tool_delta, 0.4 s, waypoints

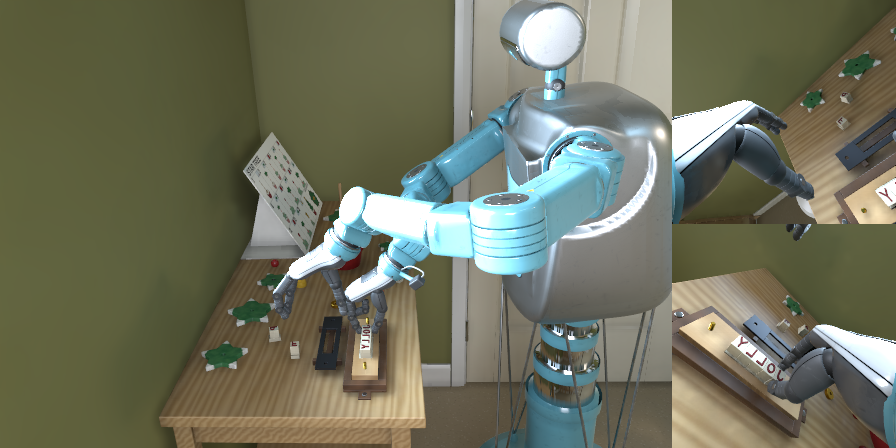R 15 682 1064, -2 100 0, -100 -2 8, 9, tips 15 27 124, 16 58 126, 6 45 63. L -78 557 939, 0 100 0, 100 0 -8, 91, tips 15 7 124, 24 -98 127, 7 -99 125. Base. Camera 729, -3 38 92, 100 7 0

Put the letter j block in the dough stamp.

R500500500499500500505t500497500i499503500m500500501 L500500500502500500483t500490500i500506499m500507500 B500500500
